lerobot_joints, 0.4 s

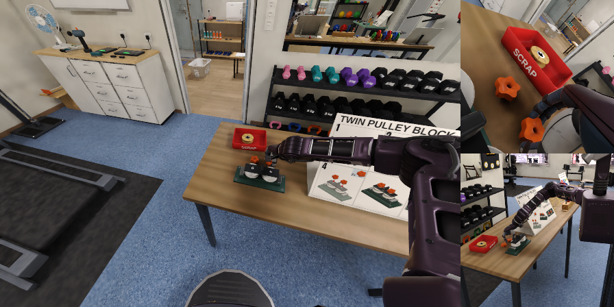R joints 94 41 -121 97 -129 40 -111, 569 -140 19, -1 0 -100, 98 21 0, 29, tips 12 18 104, 20 59 106, 6 60 105, -8 34 52, -17 33 47. Torso joints 654. Base. Camera 131 3 526, 68 5 -73, 7 -100 0
{"j1.pos": 94.5, "j2.pos": 40.6, "j3.pos": -120.7, "j4.pos": 96.7, "j5.pos": -128.8, "j6.pos": 40.3, "j7.pos": -111.4, "grip.pos": 36, "thumb_x.pos": 12.4, "thumb_y.pos": 18.2, "thumb_z.pos": 104.5, "index_x.pos": 20.4, "index_y.pos": 58.9, "index_z.pos": 105.5, "middle_x.pos": 5.6, "middle_y.pos": 59.9, "middle_z.pos": 105.4, "ring_x.pos": -8.3, "ring_y.pos": 33.6, "ring_z.pos": 52.0, "little_x.pos": -17.4, "little_y.pos": 33.0, "little_z.pos": 47.3, "t1.pos": 654.2, "forward.pos": 0.0, "left.pos": 0.0, "turn_left.pos": 0.0}

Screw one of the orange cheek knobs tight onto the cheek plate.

{"j1.pos": 95.6, "j2.pos": 40.9, "j3.pos": -120.6, "j4.pos": 97.4, "j5.pos": -127.6, "j6.pos": 40.9, "j7.pos": -112.1, "grip.pos": 17, "thumb_x.pos": 13.5, "thumb_y.pos": 29.0, "thumb_z.pos": 102.3, "index_x.pos": 19.5, "index_y.pos": 53.8, "index_z.pos": 104.1, "middle_x.pos": 5.5, "middle_y.pos": 54.7, "middle_z.pos": 104.0, "ring_x.pos": -8.2, "ring_y.pos": 33.6, "ring_z.pos": 49.3, "little_x.pos": -17.4, "little_y.pos": 33.0, "little_z.pos": 45.3, "t1.pos": 654.2, "forward.pos": -0.1, "left.pos": 0.0, "turn_left.pos": 0.0}
